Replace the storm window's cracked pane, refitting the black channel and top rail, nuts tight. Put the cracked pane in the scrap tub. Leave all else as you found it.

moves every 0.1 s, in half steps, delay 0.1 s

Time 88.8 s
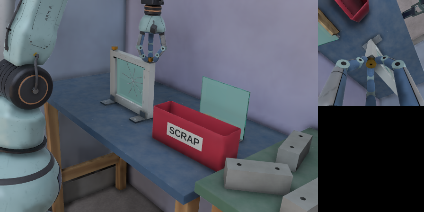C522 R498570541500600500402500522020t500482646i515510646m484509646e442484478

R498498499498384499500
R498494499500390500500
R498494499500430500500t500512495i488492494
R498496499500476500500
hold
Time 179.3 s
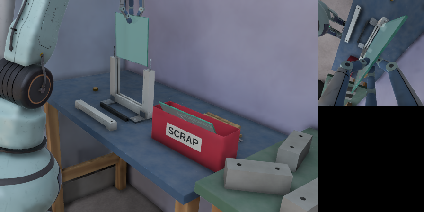C522 R479542565503600497577500564000t500489646i506504646m495504646e441486487

R500510500
R500510500
R498506503
R496504505
R498506503
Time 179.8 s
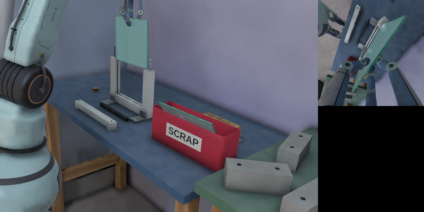C522 R479544565503600497577500564000t500489646i506504646m495504646e441486488

R500510500
R501510498
R504508495502500501500
R505506494503500502500
R505506494505500504500
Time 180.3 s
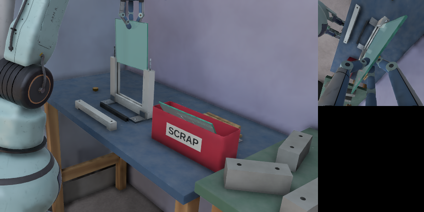C522 R479547564502600498577500564000t500489646i506504646m495504646e441486487

R505508494
R504504495503500502500
R502500497
hold
R500500500
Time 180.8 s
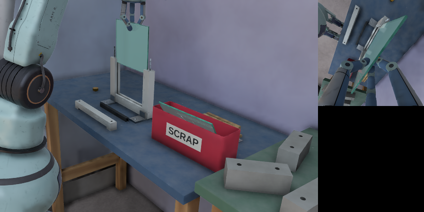C522 R480548563500600501577500564000t500489646i506504646m495504646e441485485

hold
R500506500
R500516500
R500534500
R500554500
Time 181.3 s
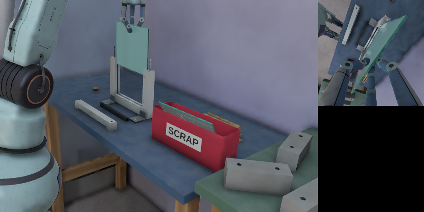C522 R480552563500600500577500564000t500489646i506504646m495504646e441485485

R500566500
R500570500
R500572500
R500572500501500498500
R500568500
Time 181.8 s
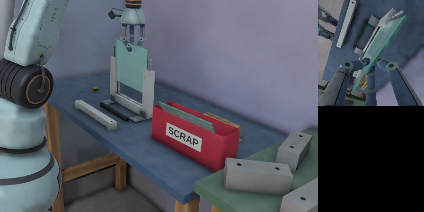C522 R480572563500600501577499564000t500490646i506504646m495504646e442487487

R500558500
R501546498
R501530498
R500520500
R500516500
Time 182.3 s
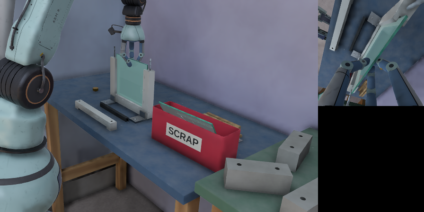C522 R480583563501600501577499564000t500490646i506504646m495504646e444488490

R500510500
Rt500518490
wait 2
R500504500t500513493i484490489m516490489
R500500500t500504498i495497497m505497497
Rt500499500i501501500m499501500
Rt500497500i503502500m497502500
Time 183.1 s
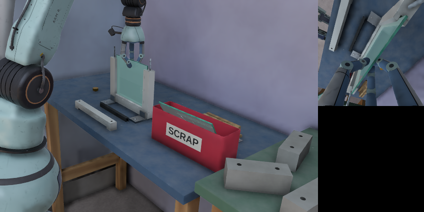C522 R480583563501600501577499564002t500488646i507505646m494505646e444488490

Rt500495500i505503500m495503500
Rt500489500i510505500m489505500
Rt500490500
Rt500495500
Ri504502501
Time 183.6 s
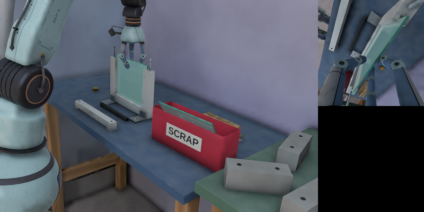C522 R480584563501600501577499564024t500477646i516510646m484510646e444488490

Rt500502500
R500498500t500498500i504502500m496502500
R500488500
R500476500
R498458499
R495448496t500495500i505503500m495503500
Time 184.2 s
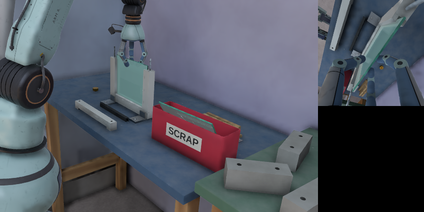C522 R480580563501600501577499564031t500476646i520512646m480512646e443487488

R483456487
R468476476497498500500
R457504464497496500500
R454532462
R465562471
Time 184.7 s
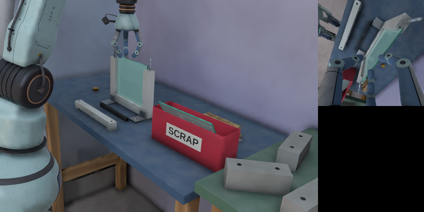C522 R473574557501600500576499565042t500471646i525515646m475514646e438483481

R475588481
R483600487
R486600489499502502500
R487602487
R490598490500502500500
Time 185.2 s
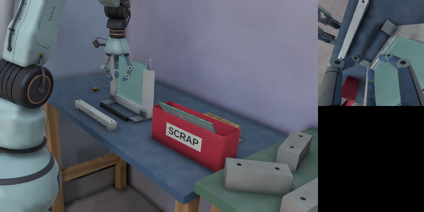C522 R466599552500600499576501565042t500471646i525515646m475515646e441486487

R492588491
R494572495
R497550498
R500528500
R500514500
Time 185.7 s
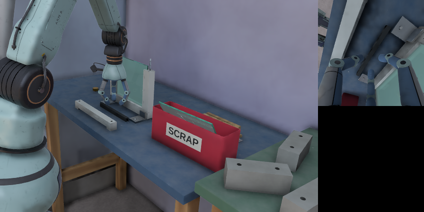C522 R464618551500600499576501564042t500471646i525515646m475515646e445491496

hold
hold
hold
hold
R501506498
R504514498
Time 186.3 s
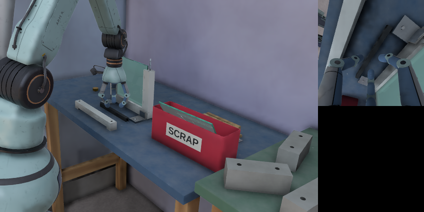C522 R465620550500600499576500564042t500471646i525515646m475515646e446491497

R504526498
R503532500t500505500i496497500m504497500
R501528498t500511500i491494500m510494500
R501518498t500511500i491494500
R500510500t500510500i490494500m510494500
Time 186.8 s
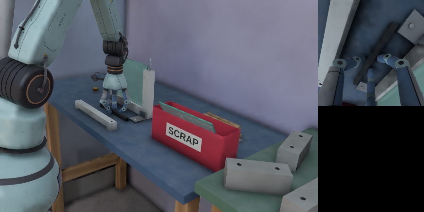C522 R465627550500600499576501564026t500480646i519510646m482510647e448494501

R500504500t500502499i496498498m504498498
Rt500505498i493496497m507496497
Rt500508496i490495494m510494494
Ri492495496m508495496
hold
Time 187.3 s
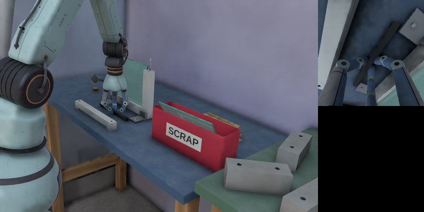C522 R465627550500600499576501564014t500484646i512508644m488508645e448495501

Rt500508497m506495497
Rt500507497i493495497m507495496
hold
hold
R500490500
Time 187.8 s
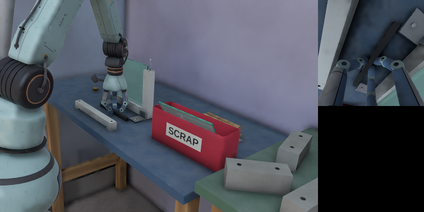C522 R465627550500600499576501564014t500484646i512508645m488508645e448495501

R500476500
R500456500
R502436501
R505416504
R508402509502498501500
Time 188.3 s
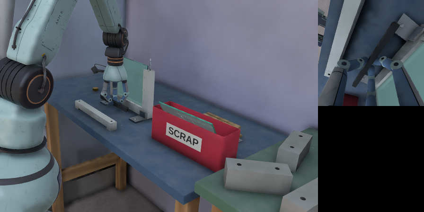C522 R466613550500600500576500564014t500484646i512508645m488508644e444489492

R508400509
R510396510
R511398508
R513396510
R513400513
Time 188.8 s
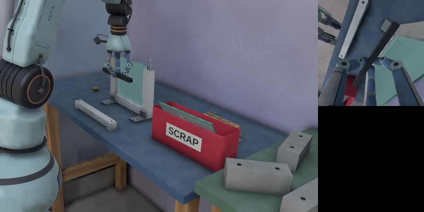C522 R469584553500600501576500565014t500484646i512508645m488508644e438483480

R516412515
R531434529
R544460541
R542494540498502499500
R536516532
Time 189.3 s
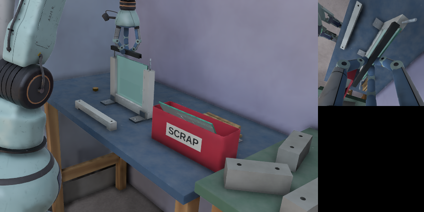C522 R478569561500600500576500565013t500484646i512508645m488508644e441485485

R518524519
R507522508
R502512501
hold
hold
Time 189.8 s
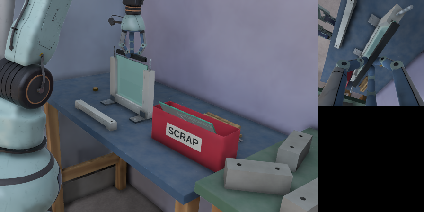C522 R480573564500600500577500564013t500484646i512508645m488508644e443487488

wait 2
R501502498502500501500
R504504498503500502500
R504508498
R502510497500500503500
R501510498
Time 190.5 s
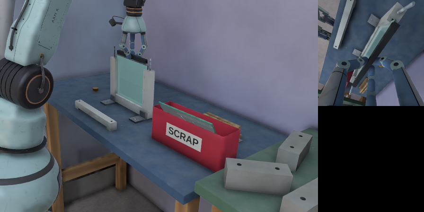C522 R481575563499600501577500564013t500484646i512508645m488508644e443487488

R500510500
R500510500
R500510500
R500512500i494494496m505495497
R500514500
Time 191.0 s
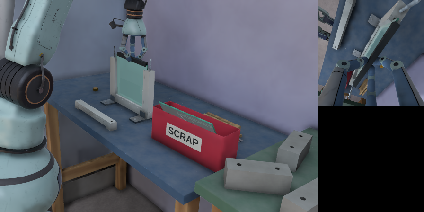C522 R481577563498600501577501564013t500484646i511508645m488508644e444488489

R500510500
R500506500
hold
hold
R500506500t500510495i491492494m509493495
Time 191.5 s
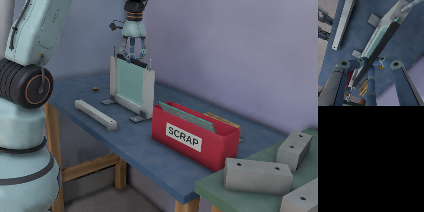C522 R481579563498600501577501564013t500484646i511508644m488508644e444488489

R500512500t500520489i480486485m521486486
R502514501t500529480i469480471m531480472
R502516501t500529480m530480473
R500520500t500529481i472481474m528481473
R500522500t500528482i474481475m527481475
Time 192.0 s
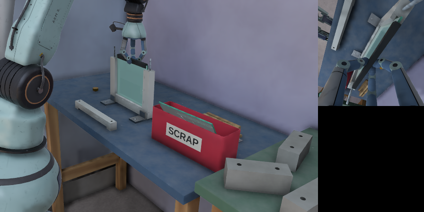C522 R481580563498600501577500564006t500486644i506508641m494508642e444488489

R500526503
R500528503
hold
R502528501
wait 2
R500516503t500524485i477483480m523483479
R499504502t500511494i491491493m510491493
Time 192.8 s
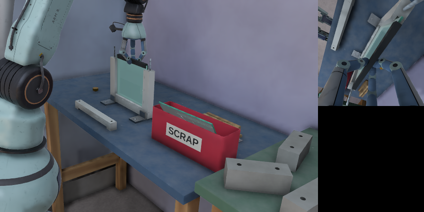C522 R481580563498600501577501564006t500486644i506508641m494508641e444488490

R500500500t500495501i509501503m492501503
R500500500t500489503i516505505m485505505
Rt500488503i517506505m483506505
Rt500490502i516505504m484505504
Rt500497500i505502501m494502501
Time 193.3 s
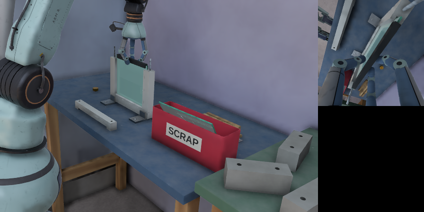C522 R481580563498600501577501564035t500474647i522513647m478513647e444488489

R500498500m499500500
Rt500502500i498499500
Rm502500500
R502494501t500497500i502501500m499501500
R502486501t500497500
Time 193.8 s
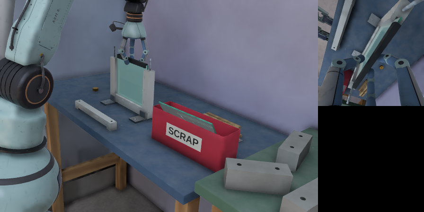C522 R481579563498600501577501564036t500474647i523513647m477513647e444488489

R500472500t500488500i510506500m490506500
R497456498500498500500t500488500i510506500m489506500
R484458488
R466472472500498500500t500496500
R447486457501496498500
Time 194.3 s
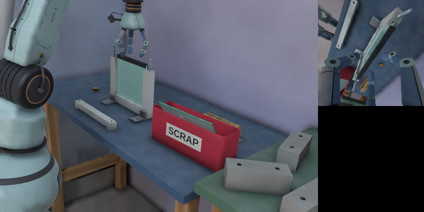C522 R477570560498600501576501565062t500461647i533519647m466519647e441485484

R432496443500496497500
R423508436498496499500
R426526439
R433548446497498500500
R449568458
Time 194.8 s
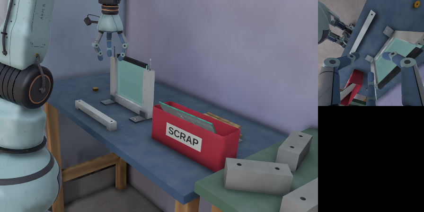C522 R458575545500600501574499568063t500461647i534519647m466520647e433480467

R460586470499502502500
R475596481500504500500
R484598488500504500500
R487600490500504500500
R492592494500504500500
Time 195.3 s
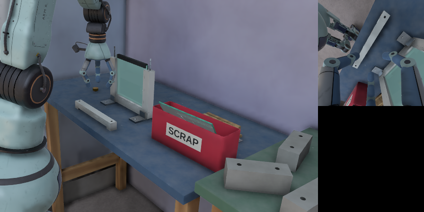C522 R451601539501600500576500565063t500461647i534519647m466520647e435481475

R495580496
R497562498
R500540497
R500520500
hold
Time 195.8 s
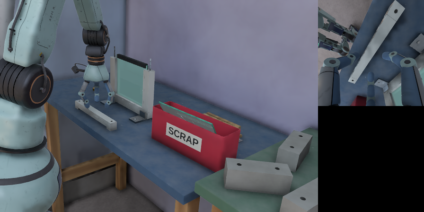C522 R450616538500600500576500565063t500461647i534519647m466520647e439485485

hold
hold
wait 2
R500508497
R498518496
R500530497
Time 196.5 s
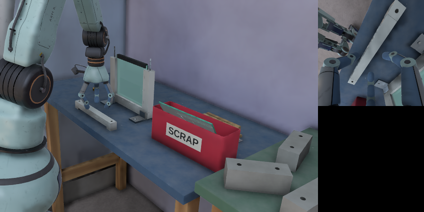C522 R450617538500600500576500565063t500461647i534519647m466520647e439485486

R500538500t500506500i494497500m506497500
R500532500t500512500i489494500m511494500
R500522500t500512500i489494500m511494500
Rt500512500i489494500m511494500
Rt500504499i495497498m505497498
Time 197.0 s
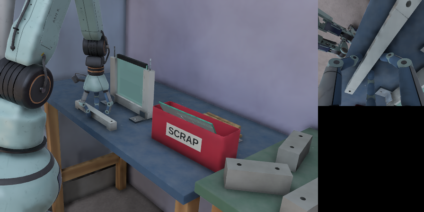C522 R450625538500600500576500565041t500472647i525514647m475514647e441488492

R500500500t500506497i491495496m509495496
Rt500510495i487492493m513492493
Rt500512495i488492494m512492494
Rt500513495i490492495
Rt500512496i490492495m509493496
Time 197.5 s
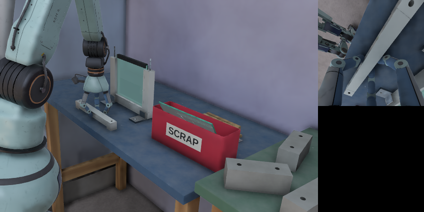C522 R450625538500600500576500565029t500474646i518512645m483512644e442488492

hold
hold
R500488500
R500474500
R505454504i493492496m507492496
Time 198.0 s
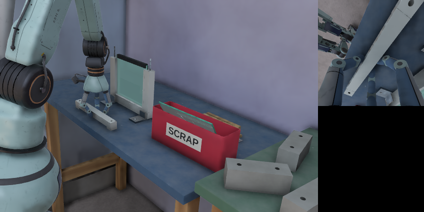C522 R450623538500600500576500565028t500474646i516512644m484512644e441487490

R511434508
R519416517
R526406522499500502500
R529404525
R531402526
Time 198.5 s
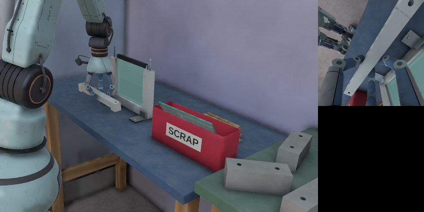C522 R455602542500600500576500565028t500474646i516512644m484512644e436482477

R531404526
R531402526t500513495i494491496m506491496
R531404526
R532406527
R536410532
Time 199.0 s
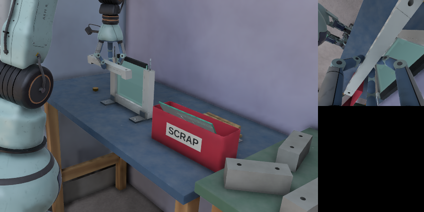C522 R463575549500600500576500565028t500474646i516511644m484511644e435481473

R542418537
R553440546
R558466552500502500500
R552494547
R539516535501500498500
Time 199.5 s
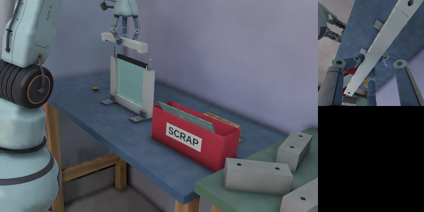C522 R477559561499600500577501564028t500474646i516511644m484511644e440485484

R522522517
R508520506i495490497m505491497
R502512501
hold
Rt500512495i491493495m508493495
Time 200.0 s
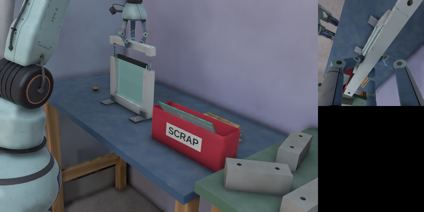C522 R481564564500600500577500564028t500474646i517511645m484511645e442487487

hold
hold
R500502500502500501500
R500504497503500502500
R501508496
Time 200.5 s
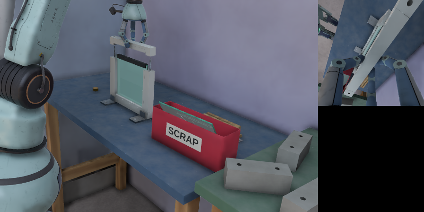C522 R481564564499600501577500564027t500474646i516511644m485511644e442486487

R501510498
R500510500
R500510500
R500510500
R500510500
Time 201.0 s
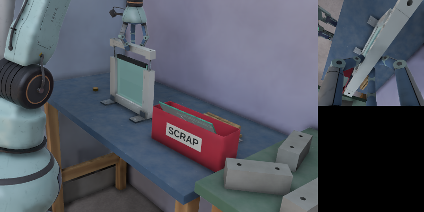C522 R481567564499600502577500564027t500474646i516511644m485511644e442486487

R500510500
R500510500
R500510500
R500510500
R500510500
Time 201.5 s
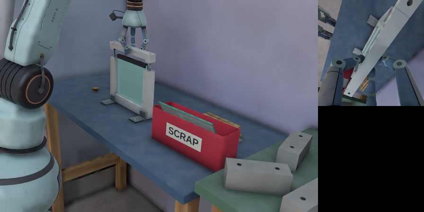C522 R481570564499600502577500564027t500474646i516511644m485511644e443487488

R500510500
R500510500i492492495m506492496
R500510500
R500510500
R500510500
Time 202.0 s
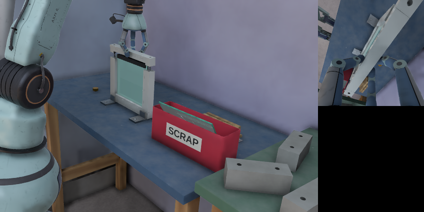C522 R481573564499600502577500564027t500474646i516511644m484511644e443487488

R498510499
R498512499
R500510500i492493496m508493496
R500510500
R500510500
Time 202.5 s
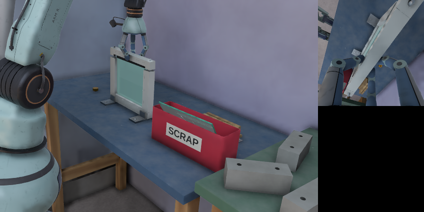C522 R481576564499600502577500564027t500474646i516512644m484512644e444487489

R500510500
R500508500
hold
hold
R500500500
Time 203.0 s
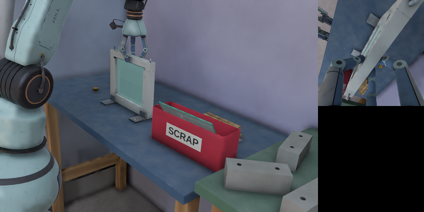C522 R481578564499600501577500564027t500475646i516512645m485512644e444488489

hold
hold
hold
R500500500
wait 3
Rt500511496
Rt500505498i496496498m504496498
Rt500499500i501500500m499500500
Rt500498500i502501500m498501500
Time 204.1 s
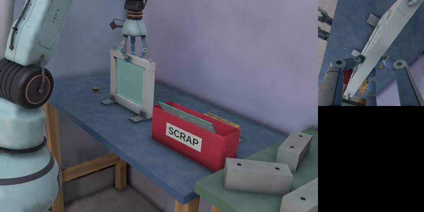C522 R481577564499600501577500564028t500474646i516512645m485512644e444488489

Rt500496500i504502500m496502500
hold
Rt500498500i502501500m498501500
Rt500501500i504501501m496501501
Rt500500501i506501501m494501501
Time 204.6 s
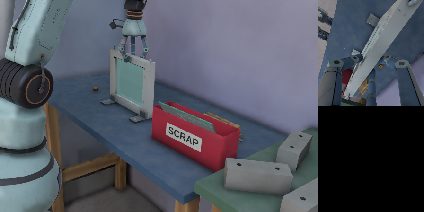C522 R481577564499600502577500564036t500470646i520514645m481514644e444488489

R500494500t500491501i513505502m487505502
R500484500i512505501m488505501
R502464501500498500500t500492500m491504501
R503438502500494500500t500500499i502500501m498500501
R497428508500480500500t500506499i496497500m504497500
